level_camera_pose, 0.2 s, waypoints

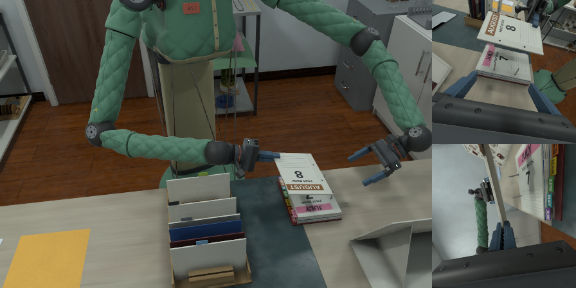R 180 864 1019, 98 17 6, -17 98 -5, 3. L 455 885 964, -84 54 -10, -12 0 99, 110. Base. Camera 1012, -2 62 79, 100 3 0
R545716505598517506483598495003 L614721491416554490488500599110 B500500500

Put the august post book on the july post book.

R550723506599515503485599497000
